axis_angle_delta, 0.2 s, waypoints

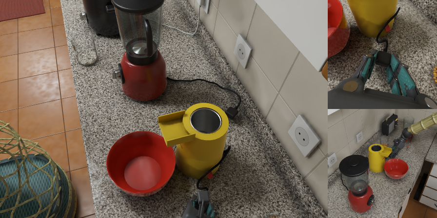R 747 -532 42, 32 51 -79, 72 -68 -14, 35. Camera 580 -730 788, 19 58 -79, 95 -30 1

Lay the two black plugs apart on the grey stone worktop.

position: 3.2 0.1 -0.5; rotation: -0.54 0.60 -0.59 3.1; gripper: 2.6
